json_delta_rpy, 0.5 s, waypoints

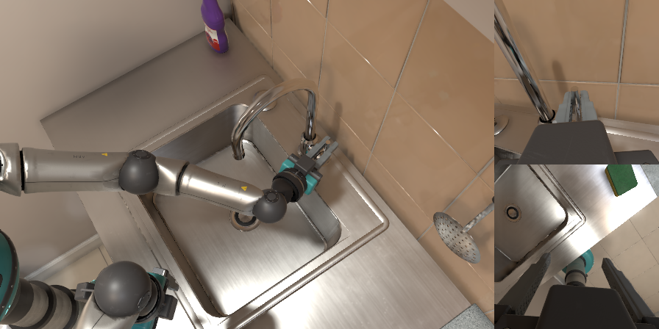R 401 29 259, 0 0 -100, 0 -100 0, 80. L 628 468 128, 42 85 -30, 88 -46 -7, 11. Camera 619 -33 1073, -16 40 -90, 97 21 -7

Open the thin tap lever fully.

{"right": {"position": {"x": -0.9, "y": -0.4, "z": 0.3}, "rotation": {"roll": 0.0, "pitch": -0.1, "yaw": 0.0}}, "left": {"position": {"x": -25.5, "y": -24.8, "z": -9.2}, "rotation": {"roll": -4.1, "pitch": -7.3, "yaw": 3.2}, "grip": 0.10}}
